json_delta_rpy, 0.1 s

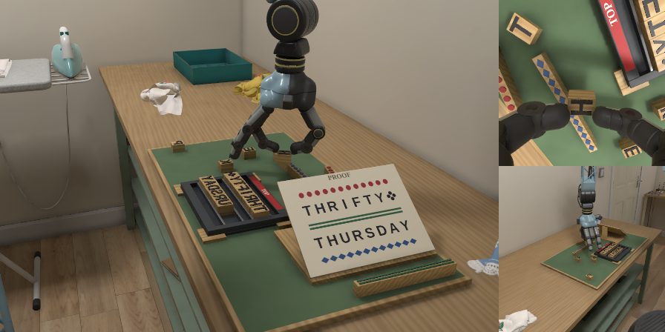R 531 341 78, -2 0 -100, -99 14 2, 22, tips 0 -24 158, 30 103 172, 0 21 160, -30 109 170. Camera 452 -630 484, 0 91 -41, 100 0 1

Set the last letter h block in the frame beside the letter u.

{"arm": {"position": {"x": -9.5, "y": -13.8, "z": 1.1}, "rotation": {"roll": 0.3, "pitch": -0.1, "yaw": 2.1}, "grip": 0.05, "ring": {"ring_x": 0.0, "ring_y": 4.1, "ring_z": -2.8}}}
